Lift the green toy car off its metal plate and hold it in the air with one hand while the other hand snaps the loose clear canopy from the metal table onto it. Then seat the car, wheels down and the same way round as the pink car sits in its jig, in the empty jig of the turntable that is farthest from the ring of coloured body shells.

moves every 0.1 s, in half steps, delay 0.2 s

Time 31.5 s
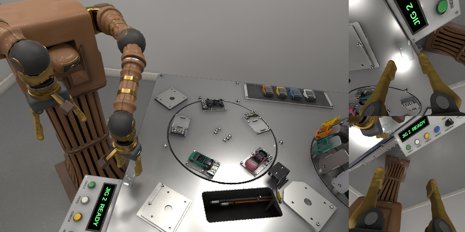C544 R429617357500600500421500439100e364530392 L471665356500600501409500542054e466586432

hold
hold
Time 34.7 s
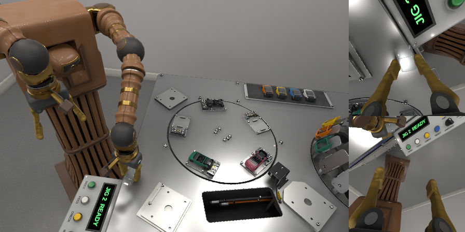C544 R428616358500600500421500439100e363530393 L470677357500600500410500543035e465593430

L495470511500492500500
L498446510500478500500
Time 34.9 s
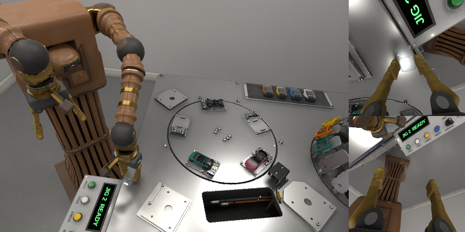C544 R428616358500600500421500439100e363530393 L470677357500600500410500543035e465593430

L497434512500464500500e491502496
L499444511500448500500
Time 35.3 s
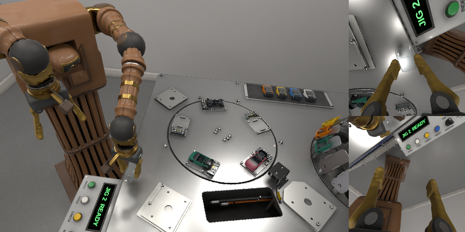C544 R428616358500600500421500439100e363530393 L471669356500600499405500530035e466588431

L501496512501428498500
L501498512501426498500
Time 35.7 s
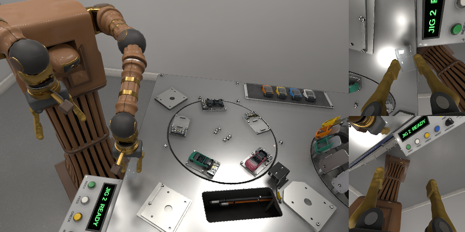C544 R428616357500600500421500439100e363530393 L472666357500600500400500492035e467586432

L504500511500426500500
L503500512500426500500
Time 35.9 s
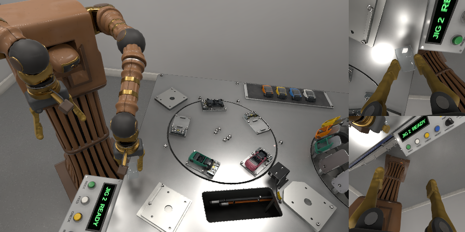C544 R428616358500600500421500439100e363530393 L472666357500600500404500472035e466586432

L503500512501426498500
L502498514501426498500
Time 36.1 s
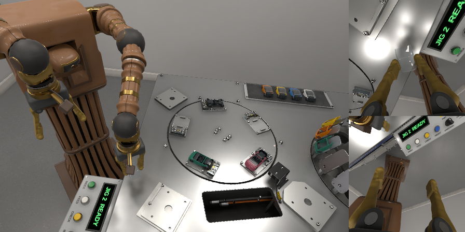C544 R428616358500600500421500439100e363530393 L473666357500600500412500453035e466586431

L502502514501426498500e481550484
L499516515500430500500
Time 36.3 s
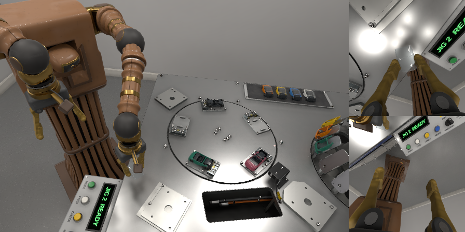C544 R428616358500600500421500439100e363530393 L474666356500600500424500435035e466585431

L499534517500438500500
L497550516500454500500
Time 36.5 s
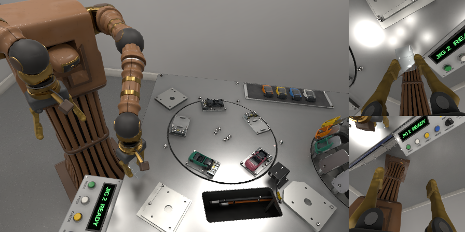C544 R428616358500600500421500439100e363530393 L475666356500600500439500421035e465585431

R496500503 L496554514501472498500
L494544513501486498500
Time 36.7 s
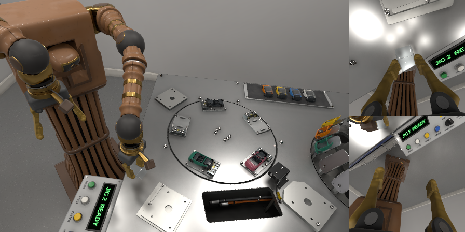C544 R428616358500600500421500439100e363530393 L475669357500600500453500411035e466587431

L494528513
hold
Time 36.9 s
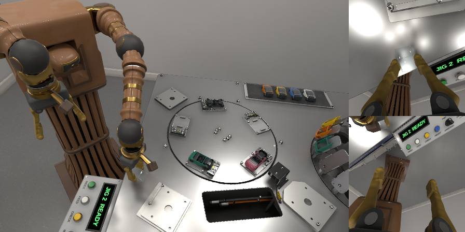C544 R428616358500600500421500439100e363530393 L475674357499600501460500408035e465590430

hold
hold
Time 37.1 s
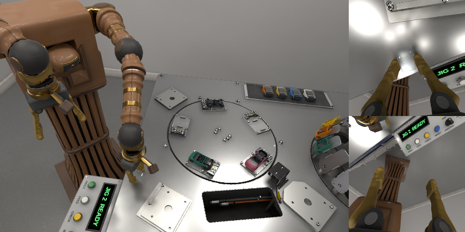C544 R428616357500600500421500439100e363530393 L476676356500600501462501407035e464593430

hold
L489500519
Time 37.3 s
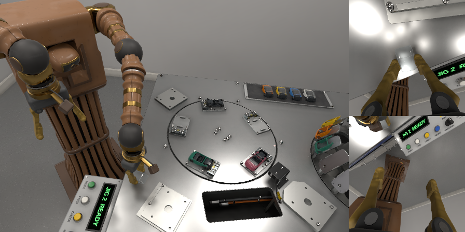C544 R428616358500600500421500439100e363530393 L476677356500600500463500407035e464594430

hold
L489500519502502501517
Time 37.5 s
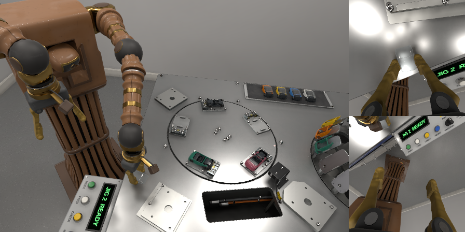C544 R428616357500600500421500439100e363530393 L476677356500600500462500407035e464594430

L488502521
hold
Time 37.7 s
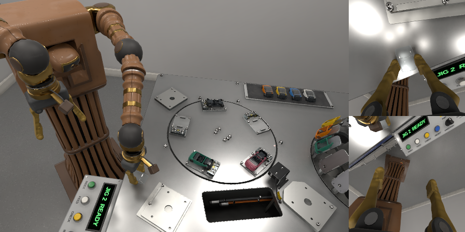C544 R428616358500600500421500439100e363530393 L476677356500600500462500407035e464594430

L486502520
R501500503500500500495 L486494520
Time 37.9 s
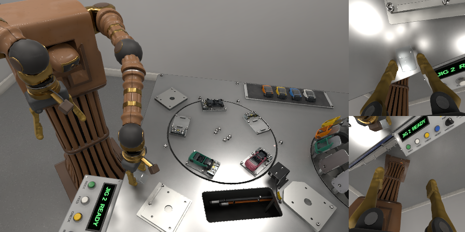C544 R428616358500600500421500439100e363530393 L476676356500600500463500407052e464594429

R505506503498498499500 L486480520
R514516502499494497491 L495456520499502497500
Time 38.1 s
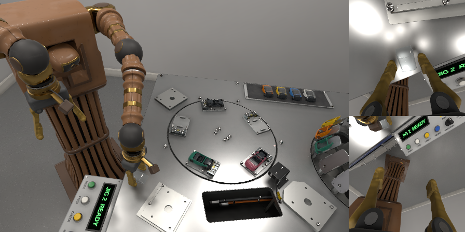C544 R428616358500600500421500439100e363530393 L476676356500600500463500407052e464594430

R528530502497490496500 L510428520496502494500
R543546502497484496495 L541422526492504485500
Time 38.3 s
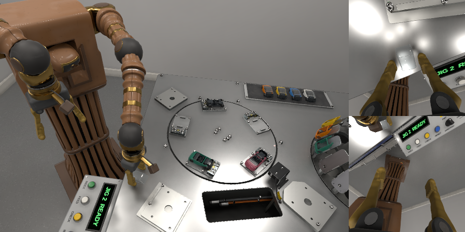C544 R429617357500600500421500439092e364530393 L476675356500600500462500407052e464593430

R559562501496480494500 L577438534488508474500e535462525
R572576501494476493495 L609464545483510466500e545468532
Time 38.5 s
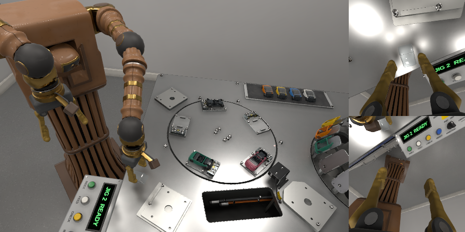C544 R431619357501600499423500436086e365531392 L478669357502600498463499407052e465588431

R583588501493472490500 L630482548480512458500e547476537
R590594502493470490495 L642488545477512454503
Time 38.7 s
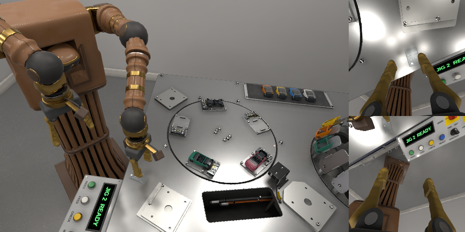C544 R436625357502600499426500432081e369534391 L484664359509599495460499408052e469581434

R592598501493468490500 L644490546476512453500
R594600502492468489495 L644492546476512453500
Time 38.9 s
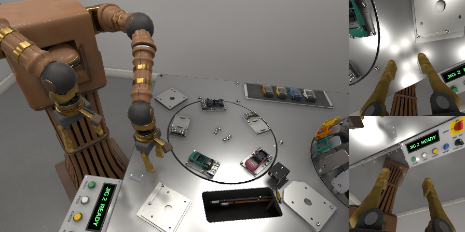C544 R443632357504600497432501427076e374539389 L495663362520597489457498410052e473575438

R594600502492468489500 L642492547476512453500e521504516
R591596503492470489495 L627494544479512459505
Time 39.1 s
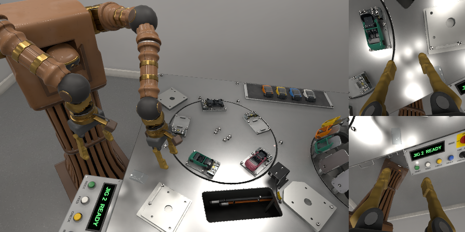C544 R451640357506600496439501421071e381546387 L507663366532593482454498411055e476571442

R585592502493470490500 L601494539483510466500
R573580504493474490494 L567496527489506477500
